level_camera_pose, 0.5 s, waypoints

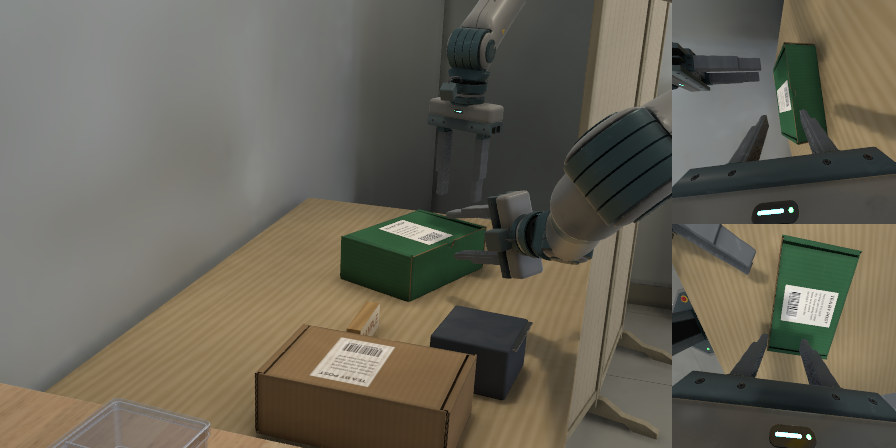R 239 417 1511, -1 100 0, -77 -1 64, 60. L 222 451 1361, -47 29 84, 24 95 -20, 60. Base. Camera 573, 1 31 95, 100 -3 0
R560604628499600500423499564060 L556613590453529584524595480060 B500500500

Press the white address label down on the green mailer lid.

R567600636500600500423500564060 L554610588454529584523595480060
